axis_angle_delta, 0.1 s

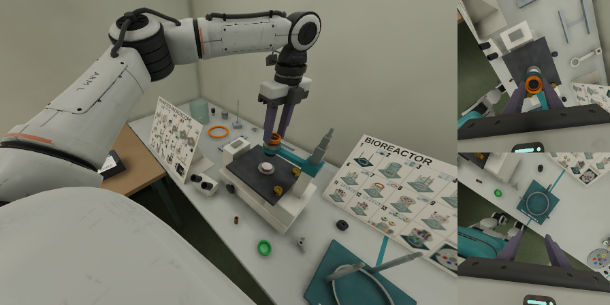R 291 -241 1147, -1 1 -100, 26 -97 -1, 61. L 538 165 1079, 0 0 -100, 90 -44 0, 44. Base. Head 36 42. Camera 137 49 1363, 60 44 -67, 59 -81 0

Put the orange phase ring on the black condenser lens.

right position: 0.0 0.0 0.0
left position: 0.0 0.0 -0.5; gripper: 3.5
